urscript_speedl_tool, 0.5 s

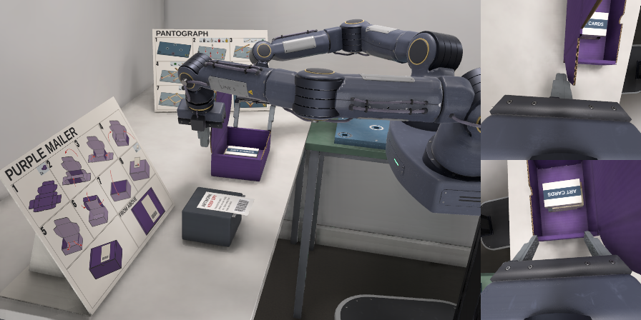R 61 601 1552, -9 86 -50, -98 1 18, 92. L -70 556 1307, 7 93 37, 98 0 -19, 0. Base. Camera 677, 2 42 91, 100 -4 0

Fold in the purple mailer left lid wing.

speedl(in_tool([0.001, 0.001, 0.001, 0.00, 0.00, 0.00]), a=5) # right
rq_move(42) # right
speedl(in_tool([0.018, 0.057, 0.013, 0.28, 0.12, 0.12]), a=5) # left
rq_move(254) # left
set_base([0.000, 0.000, 0.000])
